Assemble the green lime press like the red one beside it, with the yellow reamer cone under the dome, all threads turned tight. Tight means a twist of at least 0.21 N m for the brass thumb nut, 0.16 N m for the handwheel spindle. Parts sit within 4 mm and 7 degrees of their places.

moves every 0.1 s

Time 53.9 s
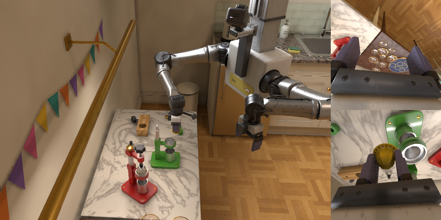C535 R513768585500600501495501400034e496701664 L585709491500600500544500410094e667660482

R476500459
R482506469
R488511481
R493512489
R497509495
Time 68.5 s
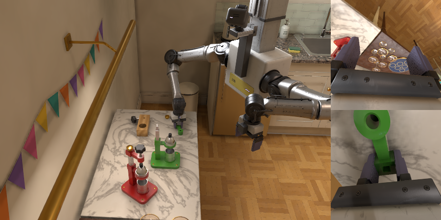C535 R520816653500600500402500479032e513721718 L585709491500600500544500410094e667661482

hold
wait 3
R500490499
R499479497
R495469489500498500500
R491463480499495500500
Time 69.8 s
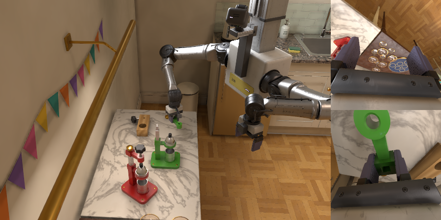C535 R512787633500600501413500450032e504708707 L585709491500600500544500410094e667661482

R482455456499473500500
R482454456499473500500
R482455457500472500500
R482456457500472500500e489473462
R481457455500472499500
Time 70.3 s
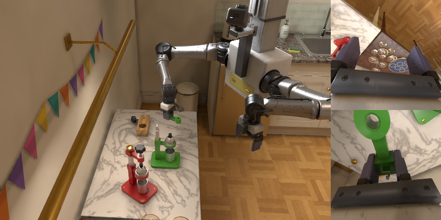C535 R503764610500600500447500415032e497696688 L585709491500600500544500410094e667661482

R480458454500474499500
R480460452499476500500
R480467451499478500500
R480474451500481500500
R482484457500487500500
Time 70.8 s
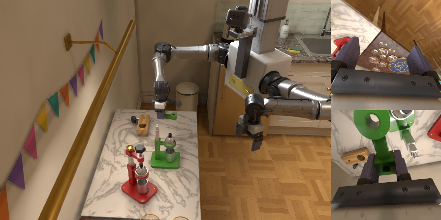C535 R493746585501600501487501401032e496688666 L585709491500600500544500410094e667662482

R486492464499492501500
R490502477499496500500
R494506487500498500500
R497506495
R499502498
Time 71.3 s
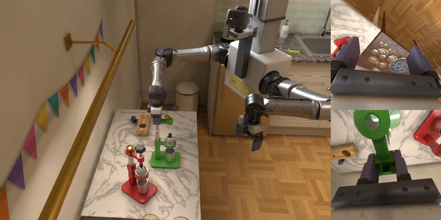C535 R489745574500600500495500400032e497689654 L585709491500600500544500410094e667662482

hold
hold
R500506501
R500513501500501500500
R501516501
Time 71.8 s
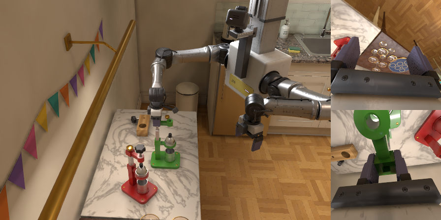C535 R488749574500600500494500400032e497690654 L585709491500600500544500410094e667662482

R501513500
R500513500
R499515500
R499515500
R499510500
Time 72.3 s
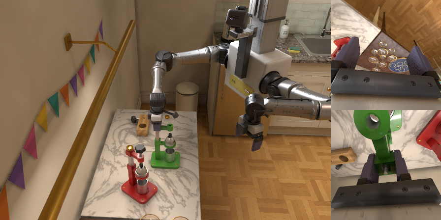C535 R489757574500600500494500400032e497695653 L586709491500600500544500410094e667662482

R499505500
hold
hold
R499501500500500500520
hold
hold
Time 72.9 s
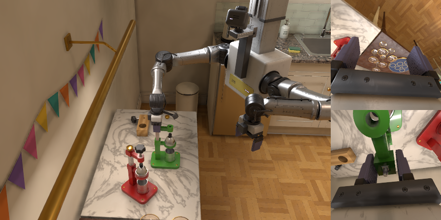C535 R488758574500600500494500400042e497695653 L585709491500600500544500410094e667662482

hold
hold
hold
R500494500
R500485500
R496474499500501500508
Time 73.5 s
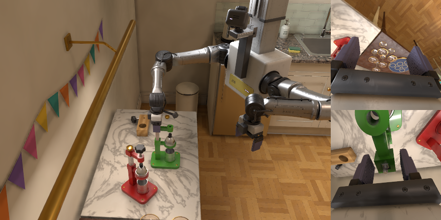C535 R489755574500600500494500400052e497694654 L585709491500600500544500410094e667662482

R490467496500503500500
R481473503500509501500
R471490517500518501500
R468509535500526501500
R473522547501531502500
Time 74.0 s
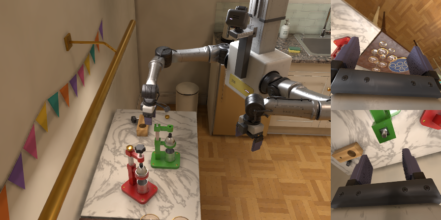C535 R479746578499600500476500403060e496690659 L585709491500600500544500410094e667662482

R480528551501534502500
R483529549501535502500
R485527547501535501500e500507534
R487526545502535501500e501508530
R487525544502535501500e502509528
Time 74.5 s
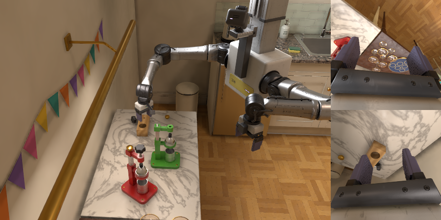C535 R468761605497600504420500440060e495695678 L585709491500600500544500410094e667662482

R488526543502535501500
R488524542502535501500
R488525542502535501500
R488524542502535501500
R488525543502535500500
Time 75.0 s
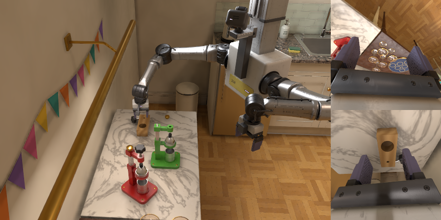C535 R462774627500600509400500498060e498701691 L585709491500600500544500410094e667662482

R488526544502535499500
R488527545502535499500
R487529548502535500500
R486530551502534500500
R486529551502531499500e507511513
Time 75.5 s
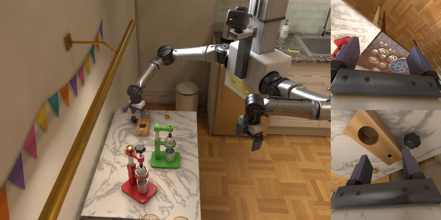C535 R455789651507599510418500558060e501708702 L585709491500600500544500410094e667662482

R486528548501526499500
R488523539501519500500
R492517528501512500500
R495510516500507500500
R498504507
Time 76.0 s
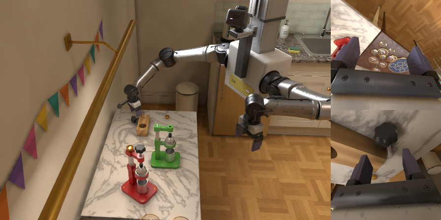C535 R450799669511599508441500580060e504713705 L585709491500600500544500410094e667661482

hold
hold
R500500499
R496501497501500499497
R490503493502500497500
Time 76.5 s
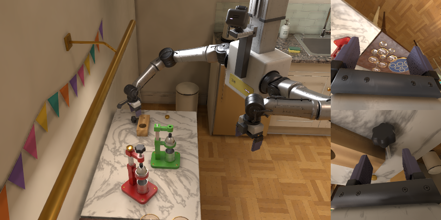C535 R449799669512599509441500581060e503713704 L585709491500600500544500410094e667661482

R487508491504499495500
R487516491506499493500
R490523492506499492500
R495526495504499494500
R499525498503500497500
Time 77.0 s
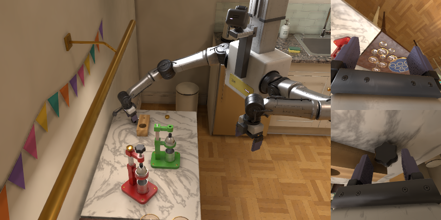C535 R444808665523596516440501580057e502725680 L585709491500600500544500410094e667661482

R501522502
R501516501e507518474
R500509501e504510486
hold
hold
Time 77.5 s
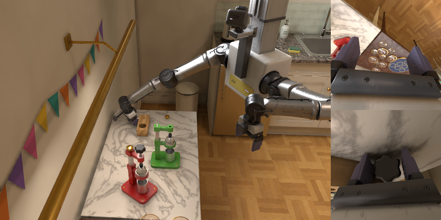C535 R444815665524596518440500580057e505732669 L585709491500600500544500410094e667662482

R499499500500500500460
R500500500500500500460
R501500499500500500460
R500500501
R499500501500500500490
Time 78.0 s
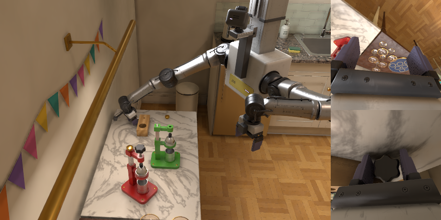C535 R444815666523596518440500580052e504732669 L585709491500600500544500410094e667662482

R500500499499500500490
R500500499500500500490
R500500501500500500500
hold
hold
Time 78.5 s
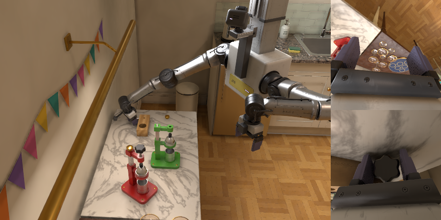C535 R444815666523596518440500580051e505732669 L585709491500600500544500410094e667662482

hold
hold
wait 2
R500489499
R500477498
R500464495499499501500
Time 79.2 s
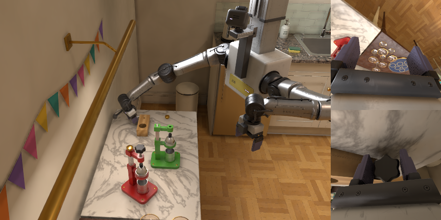C535 R444809665523596518440500580051e502727677 L585709491500600500544500410094e667662482

R502457488498498503500
R504449480495495505500
R505442473492494507500
R505439471490492509500
R504438472489490511500
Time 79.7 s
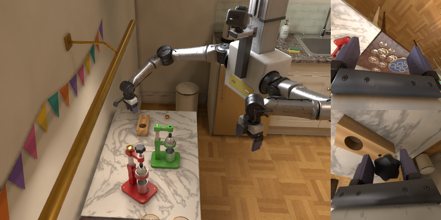C535 R446781654508599508431499573051e500706698 L585709491500600500544500410094e667662482

R505439473488489511500
R506440471486488512500
R508441467485487512500
R512444464484487512500
R518449460483487511500
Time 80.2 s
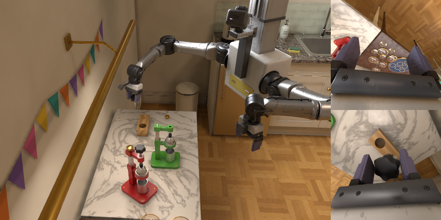C535 R451751638487598482417500556051e504694711 L585709491500600500544500410094e667662482

R523454456482486511500e505489512
R529460452481486510500e503492506
R533466450480486509500e501496502
R537474448480486508500e499502499
R540479446480487507500e497503495
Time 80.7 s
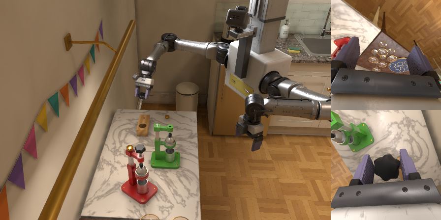C535 R467733613481582447406500534051e505691714 L585709491500600500544500410094e667662482

R542485446481487506500
R544487446482487505500
R544489447483488504500
R544489448483489503500
R543489449485491501500e489510470
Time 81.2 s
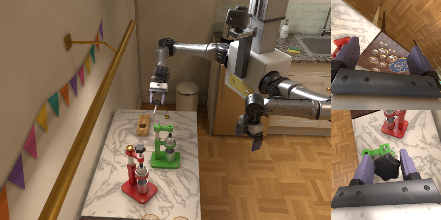C535 R490726586489560421401500513051e501696705 L585709491500600500544500410094e667662482

R541490452487492501500
R534492460491494501500
R527496470494496500500
R517502480
R510507488
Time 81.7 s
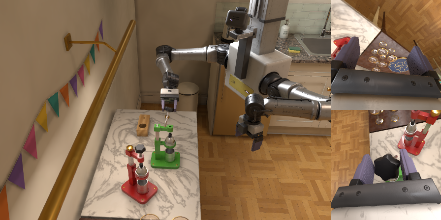C535 R505724569495550414400500506051e497702691 L585709491500600500544500410094e667662482

R504506495
hold
R500500500
hold
hold
R500500500504500498500
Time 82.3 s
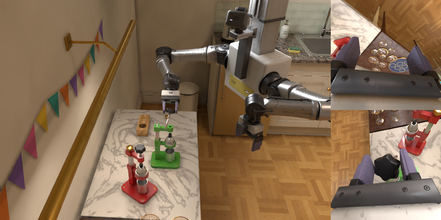C535 R506725568495551414400501506051e497703689 L585709491500600500544500410094e667662482

R500501500509500496500
R500501500512500495500
R501501501512500494500
R501501501512501494500
R501501501513501494500
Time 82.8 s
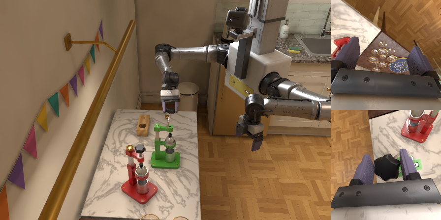C535 R506726568500566425401508507051e496696684 L585709491500600500544500410094e667662482

R500501500513501494500
R501500500512500494500
R501501501512500494500
R501501501512500494500
R501501501512501494500
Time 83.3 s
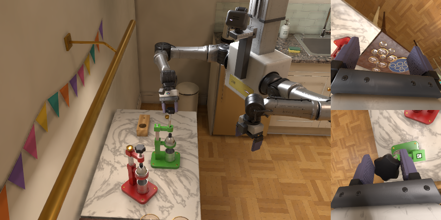C535 R506726569509582443402518511051e495691677 L585709491500600500544500410094e667662482

R501500500511501495500
hold
hold
R499500501500500500500
hold
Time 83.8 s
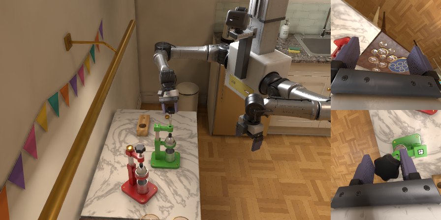C535 R506727569511586450403520513051e495689674 L585709491500600500544500410094e667662482

hold
R500503500
R500506500
R500508500
R499509500
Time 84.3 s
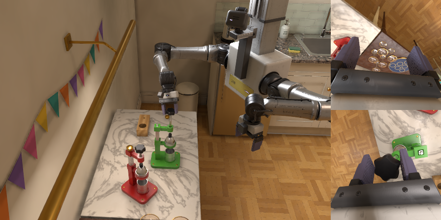C535 R506729569511586449403520513051e495690674 L585709491500600500544500410094e667662482

R499512501e500503500
R499515501e500504500
R500516500
R500515500
R500512500
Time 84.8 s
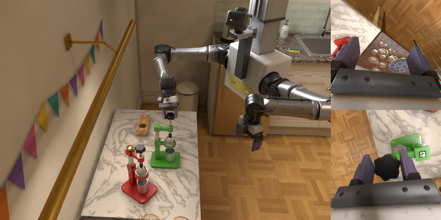C535 R506736569511586449403520513051e495693674 L585709491500600500544500410094e667662482

R499510500
R499506500
hold
hold
R499501500501500500519
hold
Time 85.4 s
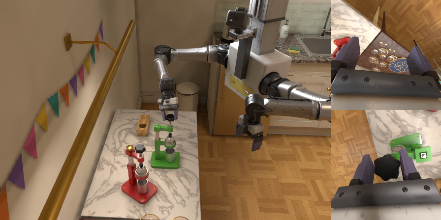C535 R506739569511586450403520513051e495695674 L585709491500600500544500410094e667662482

hold
R499501500500500500500
hold
hold
hold
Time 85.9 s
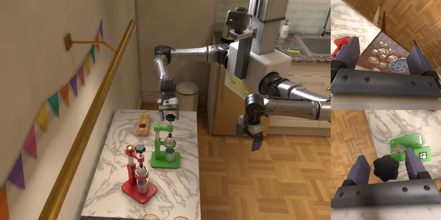C535 R506739569511586450403520513070e495695674 L585709491500600500544500410094e667662482

hold
R500500501501500500500
R500500502508500502500
R501501503515499504500
R501501504518498506500
R500502505519498506500
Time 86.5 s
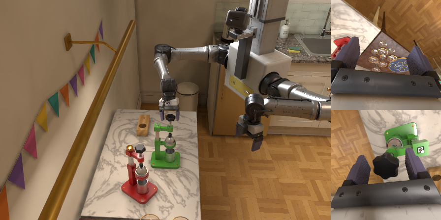C535 R506739570506595468402511515070e495690667 L585709491500600500544500410094e667662482

R500502505519498505500
R500501504518499505500
R501501504518499506500
R501500504517495506500
R500500503511477504500
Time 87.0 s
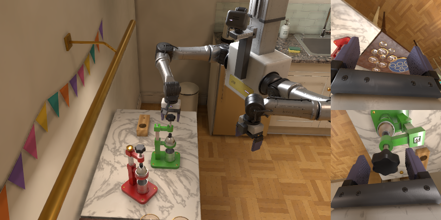C535 R506740573497600499400497509070e498683654 L585709491500600500544500410094e667662482

R500500501505458502500e501498495
R500501501502448500500
R500500500501449500500
R500500500501467500500
R500500500
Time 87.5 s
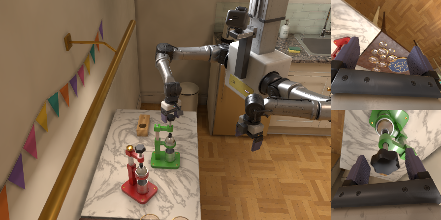C535 R506740573497600500420497440070e498683653 L585709491500600500544500410094e667662482

R500500500500498500500
R500500500500500500477
hold
hold
hold
hold
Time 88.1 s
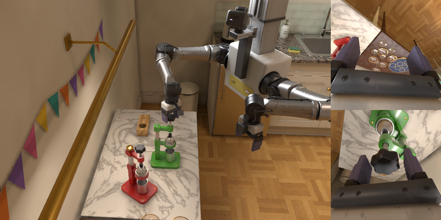C535 R506740573496600500420497440060e498683653 L585709491500600500544500410094e667662482

hold
hold
hold
hold
R499500500500500500494
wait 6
R500500500499523500500
R500500500498546500500e501495499
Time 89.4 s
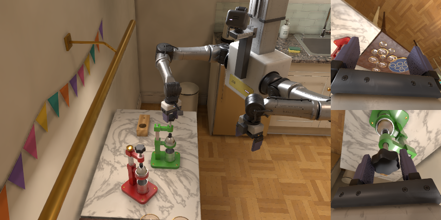C535 R506740573497600500414497449051e498683653 L585709491500600500544500410094e667662482

R500501500498557500500
R499501500498557500500
R499501500498558500500
R499501500498558500500
R499501500498558500500
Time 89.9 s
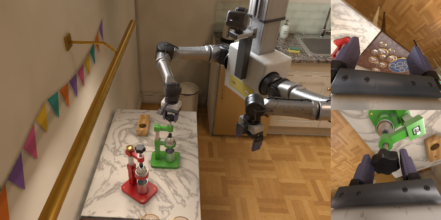C535 R506740573497600500412497547051e498681653 L585709491500600500544500410094e667662482

R499501500498558500500e501494499
R499501500498558501500
R499501500498558501500
R499501500498558501500
R499501500498558500500
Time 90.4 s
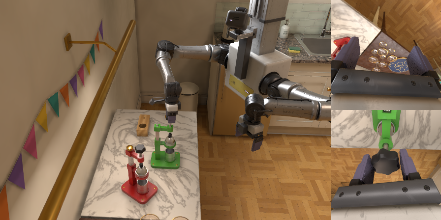C535 R507740573497600500495500600051e498679652 L585709491500600500544500410094e667662482

R499501500498558500500
R499501500498558500500
R499501500499558500500e501494499
R499501500499554500510
R499501500499535501500
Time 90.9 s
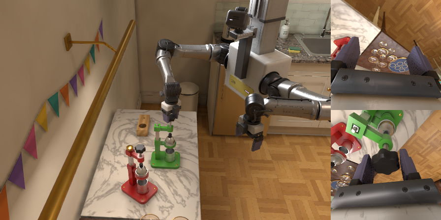C535 R506740573497600500583502556051e499676652 L585709491500600500544500410094e667662482

R499501501499514501500
hold
R500500500500496500500
R501500499501475500500
R500500499502453500500
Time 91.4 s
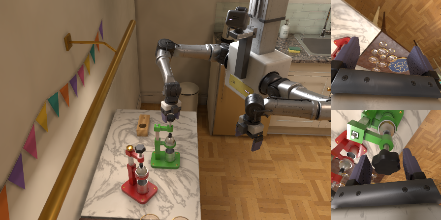C535 R506740573497600500582503557061e499677652 L585709491500600500544500410094e667662482

R500500500502440500500
R500500500502438500500e499504502
R500500500502438500500
R500500500502438500500
R500500500502438500500
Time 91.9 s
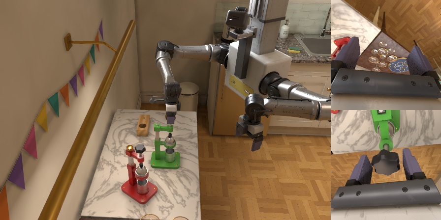C535 R506740573497600500488500599061e498679653 L585709491500600500544500410094e667662482

R500500500502438500500
R500501500502438500500e500502499
R500500500502438500500
R500500500502438500500
R500500500502438500500
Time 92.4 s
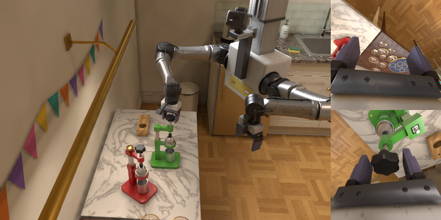C535 R506740573497600500410497543061e498681653 L585709491500600500544500410094e667662482

R500500500502438500500
R500500500502438500500
R500500500502438500500e500501499
R500500500502439500500
R500500500502438500500
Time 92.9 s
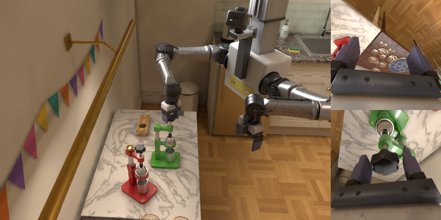C535 R506740573496600500428497431061e498683653 L585709491500600500544500410094e667662482

R500500500503438500500
R500500500503438500500
R500500500502438500500
R500500500502438499500e500500500
R500500500502438499500
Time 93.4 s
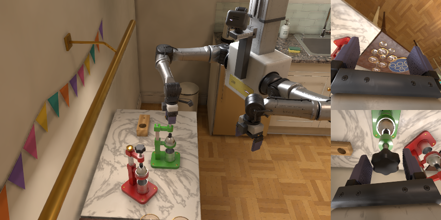C535 R506740573497600500530501405061e498685653 L585709491500600500544500410094e667662482

R500500500502438500500
R500500500502438500500
R500500500502438500500
R500500500502443500486
R500500500501463500500
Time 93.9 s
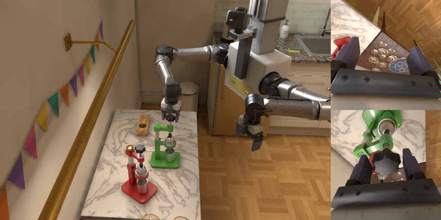C535 R506740573497600500598503482061e497686653 L585709491500600500544500410094e667662482

R500500500
R500500500500498500500
hold
hold
hold
hold
